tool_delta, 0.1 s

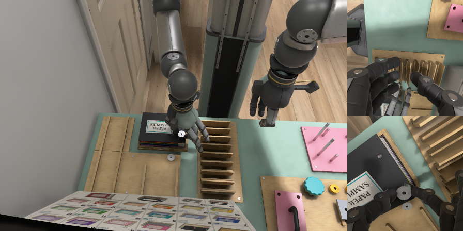R 16 718 434, 0 100 0, 86 -1 -52, 19, tips 0 -21 144, 23 80 144, 0 16 146, -23 81 144. L 231 567 392, 0 100 -1, -6 -1 -100, 15, tips 0 17 145, 23 -16 147, 0 -15 147, -23 -16 147. Base. Camera 783, -1 82 58, 100 2 0

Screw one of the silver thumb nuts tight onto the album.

R498500500500500554485t500507498i500499500m500487495 L500500500500500500499t500500500i500500500m500500500r500500500 B500500500
